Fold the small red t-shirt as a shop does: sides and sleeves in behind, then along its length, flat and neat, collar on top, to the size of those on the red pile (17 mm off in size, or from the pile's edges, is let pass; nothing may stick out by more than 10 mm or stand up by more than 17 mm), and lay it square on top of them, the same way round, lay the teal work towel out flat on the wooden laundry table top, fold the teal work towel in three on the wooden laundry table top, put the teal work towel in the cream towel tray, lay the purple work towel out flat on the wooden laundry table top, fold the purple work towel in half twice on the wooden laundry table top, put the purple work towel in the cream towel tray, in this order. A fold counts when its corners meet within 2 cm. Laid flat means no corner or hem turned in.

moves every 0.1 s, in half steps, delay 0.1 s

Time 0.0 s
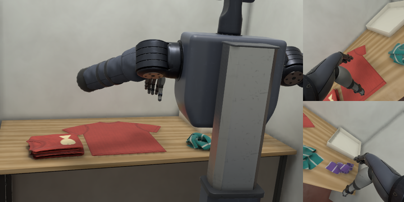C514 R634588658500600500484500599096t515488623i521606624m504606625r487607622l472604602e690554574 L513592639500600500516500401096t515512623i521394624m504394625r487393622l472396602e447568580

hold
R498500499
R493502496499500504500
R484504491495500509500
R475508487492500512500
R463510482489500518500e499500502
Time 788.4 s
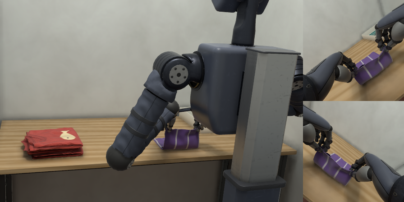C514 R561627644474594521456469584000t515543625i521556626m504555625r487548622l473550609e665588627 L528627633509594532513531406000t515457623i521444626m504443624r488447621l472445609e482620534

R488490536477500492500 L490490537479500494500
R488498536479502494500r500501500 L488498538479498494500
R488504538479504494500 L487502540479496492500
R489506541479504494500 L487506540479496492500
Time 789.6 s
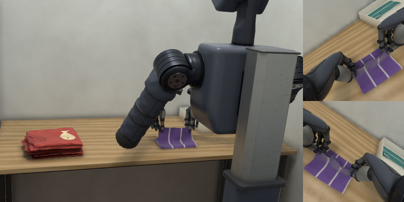C514 R555635665487597478461515591000t515543625i521556626m504555625r487548622l473550609e652580638 L522635655523597490519485403000t515457623i521444626m504443624r488447621l472445609e487615565

R495522519490502497500 L492522521491498495500
R496518515492502498500r500501500 L496516515492498498500
R497512512494502498500 L497510512494498498500
R498508508496500499500 L498508506
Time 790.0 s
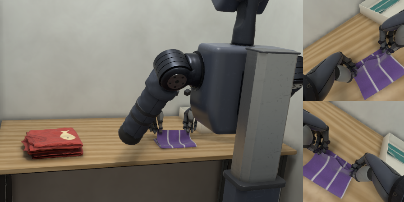C514 R554640669488595470462524590000t515543625i521556626m504555625r487548622l473550609e646581639 L521640659527595482521476405000t515457623i521444626m504443624r488447621l472445609e489613571

R499504504498500499500r500499500 L497504503498500499500
hold
L500500500
Rr500501500
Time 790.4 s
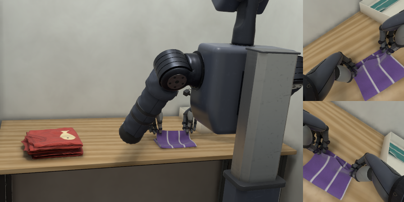C514 R553640670489595469462524589000t515543625i521556626m504555625r487547622l473550609e646581639 L520640660527594481521475405000t515457623i521444626m504443624r488447621l472445609e489613572

hold
hold
R499504502498502499500r500499500 L499502502498498499500
R501508504496502499500 L497506503496498499500
R498512506495502496500 L496512507494496500500
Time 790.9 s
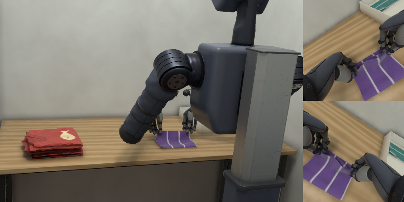C514 R554641670489594468463526589000t515543625i521556626m504555625r487547622l473550609e645582639 L520641660527594480521474406000t515457623i521444626m504443624r488447621l472445609e489612572

R498516508493504496500r500501500 L497516510492496500500
R497516510493504496500 L497516510492496500500
R499516510493504494500 L495516509492496500500
R499516510493504496500r500499500 L495516509492496500500e496488515
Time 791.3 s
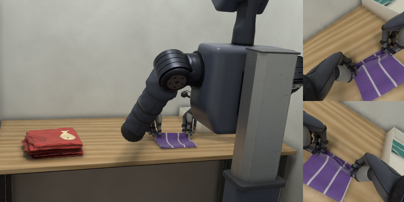C514 R553644672491593464466531589000t515543625i521556626m504555625r487548622l473550609e643582639 L519644662528593476524469408000t515457623i521444626m504443624r488447621l472445609e491612575

R499516510493504496500 L495516509494496498500e489486516
R498512508495504496500 L496512507496496499500e491488512
R499508504r500501500 L498508506496498499500e493490511
R501504502 L499506502e494494507
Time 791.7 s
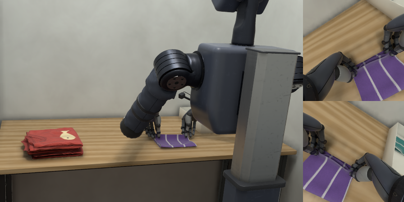C514 R553647673492591460470536588000t515543625i521556626m504555625r487547622l473550609e639583640 L519647663530591472526465410000t515457623i521444626m504443624r488447621l472445609e490609578

hold
R500500500r500499500
L500498500
Ri499491497r500500499l500501500 Lr500499500
R499500502502500501500t501506497i500496498m500501499r500506500l499506501e501494502 L499498502504500501500t501499499i500502499m500497501r500495501l500496500
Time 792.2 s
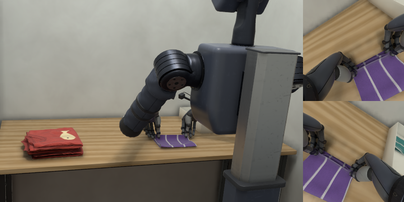C514 R553647674492591460470536588000t515543625i521556626m504555625r487547621l473550609e639583640 L519648663530591472526464410000t515457623i521444626m504443624r488447621l472445609e489608578

R499500504506500502500t500491500i500507499m500510500r499514501l498514501 L496500505508500502500t500511501i500492499m500491501r500489501l500488501
R498498506512500503500t500481500i500515500m500515500r500523502l499518500 L496500505509500505500t500520502i500486500m500487502r500485501l500484500
R498500506514500504500t500479500i500515499m500514500r500517500l501516499 L498498506513500506500t500519502i500486500m500489501r500490500l500489500
R500500508515502506500t500486500i500510500r501510499 L498498506515500504500r500492500l501492499
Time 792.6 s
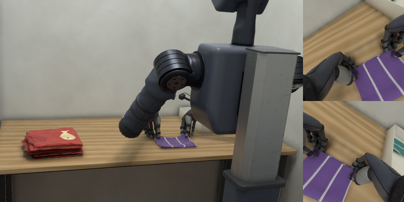C514 R553648675490594467469529591026t515527625i521568626m504569625r487568622l472568610e640583640 L518647665527594479527471408027t515473624i521432625m504431626r488433622l472430610e488609577

R498498508517500507500t500495500i500503500r501504499l501506499 L498500508517500505500
R498500508517500507500 L496502507517498505500r500497500
R496500507517500507500r500501500 L498500508517498505500l500499500
R497502510519500505500 L498502508517500505500
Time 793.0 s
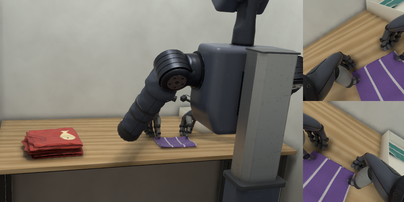C514 R552648677486596477468518593034t515522624i521572626m504572625r488572621l473574609e642584639 L517648667524596489528483406034t515478625i521429625m504428626r488429622l473426609e487611574

R496502507517500505500 L498502508519500505500
R498504506515500506500 L496504507517500505500
R498502508513500506500 L498502508514500504500
R498504508511500505500 L498504506512500503500
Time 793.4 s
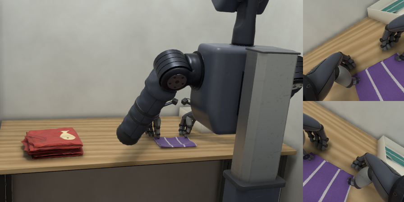C514 R551648679482598489468505595034t515522625i521571626m504572625r488572622l473574609e644586637 L517648669521598502528496404035t515478625i521429625m504428626r488428622l473426609e487613570

R498504506510500503500 L498506506510500503500
R499504504508500502500 L499504504508500502500
R498504501506500502500 L499502502
R500504500e502498501 L500504500502500501500
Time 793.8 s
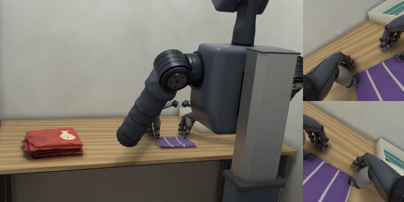C514 R551649681480598495468498595034t515522625i521571626m504572625r488572622l473574609e645588636 L516649670519598508528503404035t515478625i521429625m504428626r488428622l473426609e487614568

Lt500499500
R499500502 L500500500
R499494502 L500496500
R500486500500498500500 L500486500499502502500
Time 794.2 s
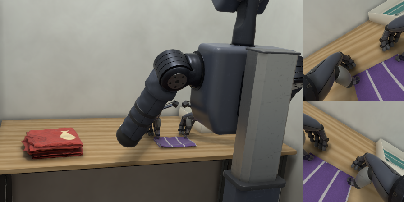C514 R551649681480598496468497595034t515522624i521571626m504572625r488572622l473574609e645587636 L516649670519598509528503404035t515478625i521429625m504428626r488428622l473426609e487614567

R501476498502496499500 L502476499501504502500
R501464490502494499500 L505464491501506502500
R503456480501492498500 L507456483499508504500
R506450471503488497500 L511450474500512506500
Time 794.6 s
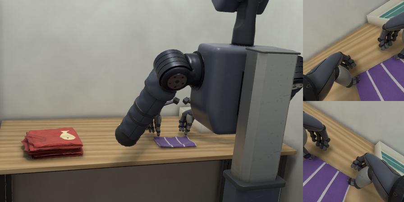C514 R551643679481598496465497593034t515522624i521571626m504572625r488572622l473574609e646586637 L517643669517598508525504403034t515477625i521429625m504428626r488428622l473426609e486614568

R508450463505488495500 L516450465502512507500
R509458461505490497500e520478503 L516458463503510505500
R509468467504494499500 L511470468503506503500
R505482483 L505484483
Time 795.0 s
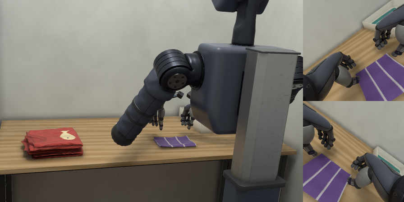C514 R553633672484599499457494590034t515522624i521571626m504572625r488572622l473574609e651581638 L520633662514599509517507402034t515477625i521429625m504428625r488428622l473426609e483613566

R502496494 L502496494
hold
hold
hold
